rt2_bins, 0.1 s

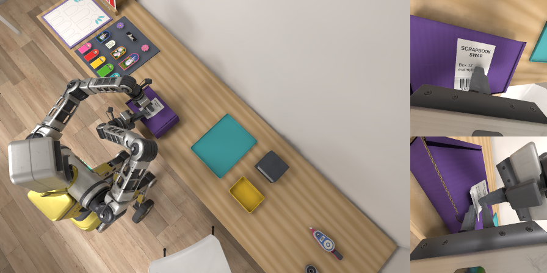R 450 17 99, 87 -16 -47, 46 -8 88, 14. L 498 4 88, 3 -34 -94, -19 -92 33, 0. Base. Camera 343 -481 1130, 20 16 -97, 62 -78 0

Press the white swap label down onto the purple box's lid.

0 128 128 128 128 128 128 222 128 128 128 128 128 128 252 128 128 128
